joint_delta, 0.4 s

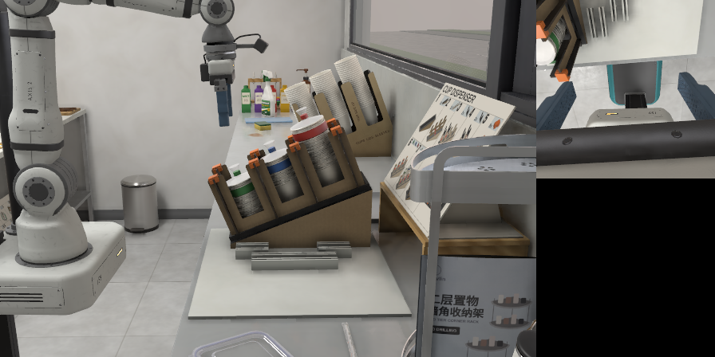R joints -7 -4 105 0 76 4, 451 46 368, 5 1 -100, 5 -100 -1, 110. Torso joints 556. Camera 602 -1214 573, -5 96 -26, 100 5 -1

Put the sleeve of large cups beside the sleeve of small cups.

R542479518497532459500
